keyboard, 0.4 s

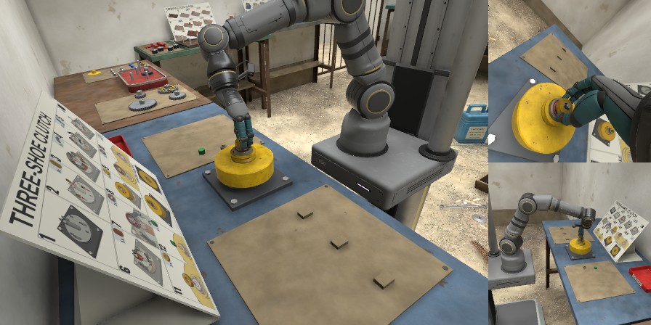R -29 299 555, 0 100 1, 31 0 -95, 25, tips 12 19 104, 21 57 105, 6 58 105. Base. Camera 405, -4 54 84, 100 8 0

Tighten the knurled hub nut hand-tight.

> f1 w1 e46 x15 thumb 1 1 0
